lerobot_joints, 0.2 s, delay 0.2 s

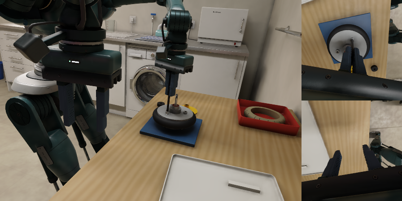R joints 51 97 -55 121 92 -85 115, 316 -431 193, -1 -1 -100, -100 0 1, 49. L joints 98 -5 -111 77 -76 71 135, 431 -93 143, 0 0 -100, -84 55 0, 5. Torso joints 433. Base. Camera 477 -728 371, -15 91 -38, 98 19 6
{"right_j1.pos": 50.9, "right_j2.pos": 97.1, "right_j3.pos": -55.3, "right_j4.pos": 120.9, "right_j5.pos": 91.8, "right_j6.pos": -85.0, "right_j7.pos": 115.3, "right_grip.pos": 44, "left_j1.pos": 98.3, "left_j2.pos": -5.1, "left_j3.pos": -111.3, "left_j4.pos": 77.0, "left_j5.pos": -76.0, "left_j6.pos": 70.6, "left_j7.pos": 135.1, "left_grip.pos": 5, "t1.pos": 433.3, "forward.pos": 0.0, "left.pos": 0.0, "turn_left.pos": 0.0}

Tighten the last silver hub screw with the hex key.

{"right_j1.pos": 50.9, "right_j2.pos": 97.1, "right_j3.pos": -55.3, "right_j4.pos": 120.9, "right_j5.pos": 91.8, "right_j6.pos": -85.0, "right_j7.pos": 115.2, "right_grip.pos": 44, "left_j1.pos": 95.7, "left_j2.pos": -4.9, "left_j3.pos": -108.1, "left_j4.pos": 75.8, "left_j5.pos": -79.1, "left_j6.pos": 73.5, "left_j7.pos": 84.3, "left_grip.pos": 0, "t1.pos": 433.3, "forward.pos": 0.0, "left.pos": 0.0, "turn_left.pos": 0.0}
